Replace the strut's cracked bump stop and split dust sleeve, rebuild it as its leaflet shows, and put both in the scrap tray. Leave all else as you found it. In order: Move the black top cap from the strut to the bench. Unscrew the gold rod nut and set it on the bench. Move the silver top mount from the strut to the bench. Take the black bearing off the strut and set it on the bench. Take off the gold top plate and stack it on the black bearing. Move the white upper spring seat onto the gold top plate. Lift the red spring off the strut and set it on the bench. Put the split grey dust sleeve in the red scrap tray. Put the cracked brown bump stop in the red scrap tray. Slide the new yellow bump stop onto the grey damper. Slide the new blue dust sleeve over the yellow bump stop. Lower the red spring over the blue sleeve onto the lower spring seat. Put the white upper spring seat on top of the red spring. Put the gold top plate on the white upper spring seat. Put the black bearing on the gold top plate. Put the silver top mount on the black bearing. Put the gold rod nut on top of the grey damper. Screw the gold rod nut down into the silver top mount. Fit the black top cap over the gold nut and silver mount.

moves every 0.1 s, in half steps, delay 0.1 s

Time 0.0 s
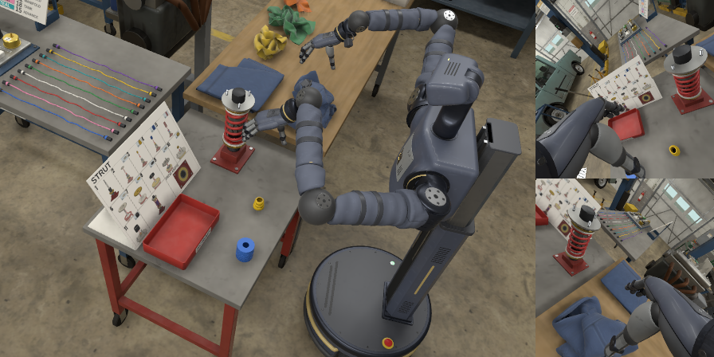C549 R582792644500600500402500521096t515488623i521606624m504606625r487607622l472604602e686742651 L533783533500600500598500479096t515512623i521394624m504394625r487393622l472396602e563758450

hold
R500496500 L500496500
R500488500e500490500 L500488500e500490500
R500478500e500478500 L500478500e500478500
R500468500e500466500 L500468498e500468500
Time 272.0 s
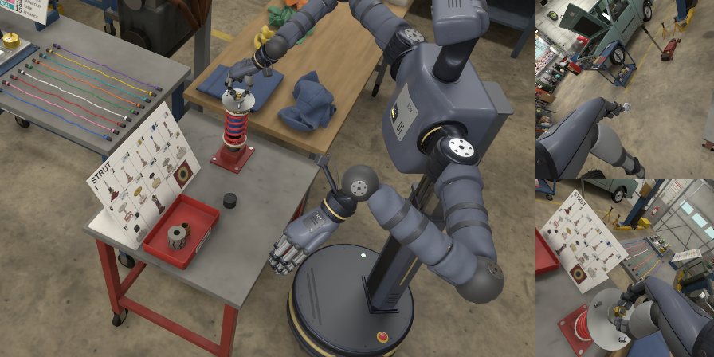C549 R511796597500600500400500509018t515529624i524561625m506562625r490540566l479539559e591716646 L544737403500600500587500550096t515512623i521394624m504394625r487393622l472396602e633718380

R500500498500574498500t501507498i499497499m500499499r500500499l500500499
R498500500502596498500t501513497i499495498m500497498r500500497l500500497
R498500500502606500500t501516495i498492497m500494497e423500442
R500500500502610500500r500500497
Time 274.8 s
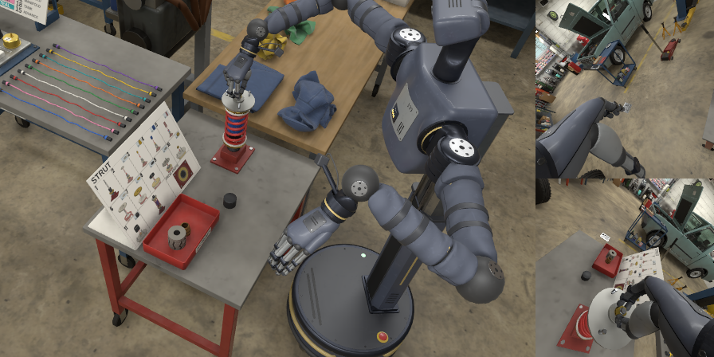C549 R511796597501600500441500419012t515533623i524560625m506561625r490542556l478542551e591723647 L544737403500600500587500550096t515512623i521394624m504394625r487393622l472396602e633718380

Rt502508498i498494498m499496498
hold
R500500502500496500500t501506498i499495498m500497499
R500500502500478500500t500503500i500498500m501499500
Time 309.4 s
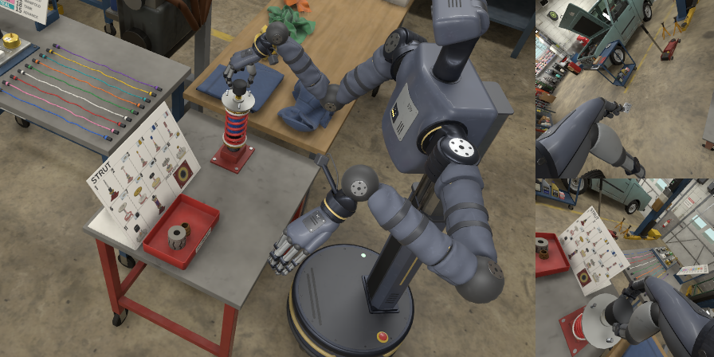C549 R511785597500600500400500491038t515520624i525574626m507573626r489543556l478542551e592791596 L544737403500600500587500550096t515512623i521394624m504394625r487393622l472396602e633718380

Rt504538487m499481493
hold
hold
R502514500
R504530502498500502500
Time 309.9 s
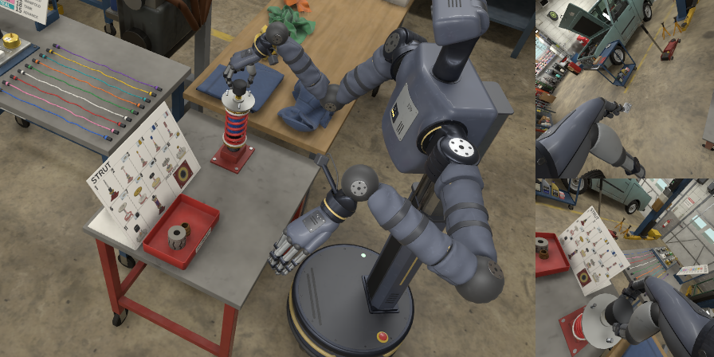C549 R511786597500600500400500491038t515520624i525574625m506572625r489543556l478542551e592791596 L544737403500600500587500550096t515512623i521394624m504394625r487393622l472396602e633718380

R504534502
R502530500
R500522500
R500518500
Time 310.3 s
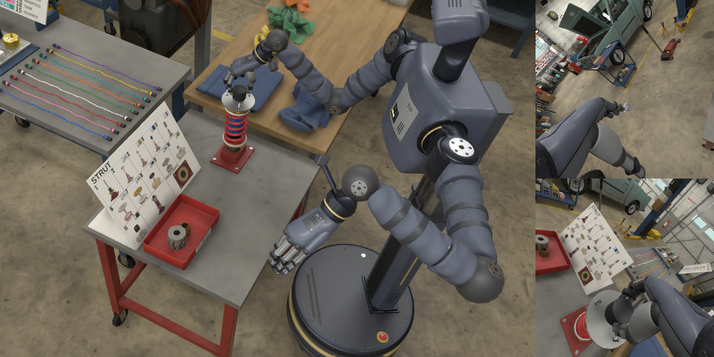C549 R512793597499600499400499491038t515520624i525574625m506572625r489543556l478542551e597793594 L544737403500600500587500550096t515512623i521394624m504394625r487393622l472396602e633718380

R500516500
R500516500t505539486i496477494m500481493
R500516500t506542483i496476493m500479492
R502518498
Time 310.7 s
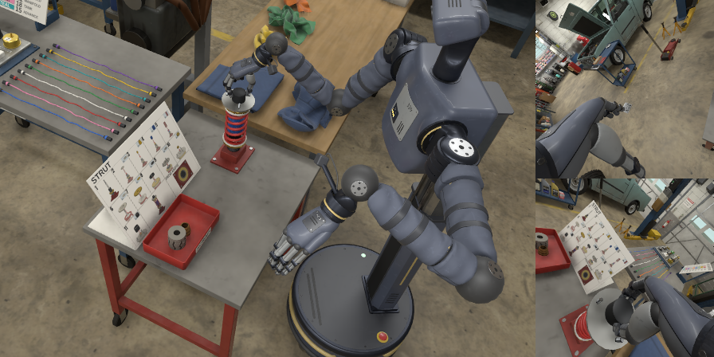C549 R511795597499600500400499491038t514520624i524573625m506572625r489543556l478542551e599794594 L544737403500600500587500550096t515512623i521394624m504394625r487393622l472396602e633718380

R502520500
hold
hold
R502510498
R502504498
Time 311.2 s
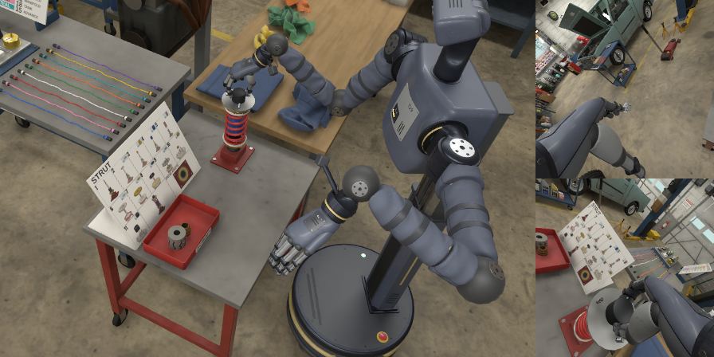C549 R511796597498600500400498491038t514520624i524574625m506573625r489543556l478542551e599794594 L544737403500600500587500550096t515512623i521394624m504394625r487393622l472396602e633718380

R500498500
R502492498
R502490498
R502490498
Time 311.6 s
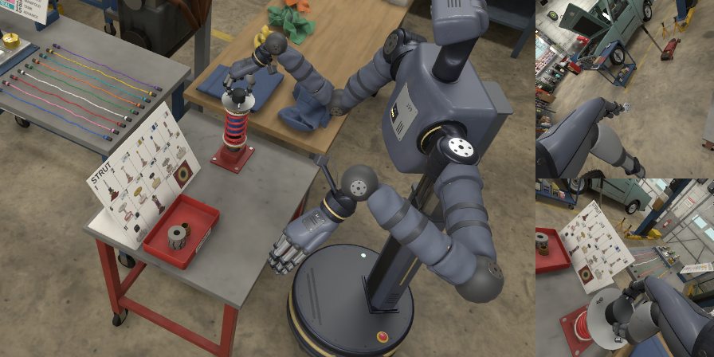C549 R511795597499600499400499491038t515520624i524574625m506573625r489543556l478542551e598794594 L544737403500600500587500550096t515512623i521394624m504394625r487393622l472396602e633718380

hold
R502490498
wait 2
Rt502523495i498487498m500489497
Rt500501500i500500501m500499500
Rt500499500i500501500m500501500
